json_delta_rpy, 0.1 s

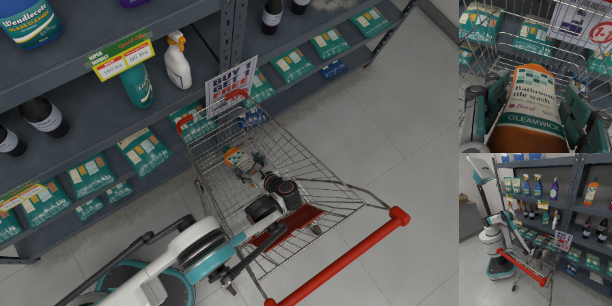R 668 -330 700, 50 57 -65, 75 -66 0, 77. Camera 289 -294 1844, 34 3 -94, 21 -98 4

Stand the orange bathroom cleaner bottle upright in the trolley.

{"arm": {"position": {"x": 0.2, "y": -3.5, "z": -9.7}, "rotation": {"roll": -0.2, "pitch": 0.3, "yaw": 0.0}, "grip": 0.57}}
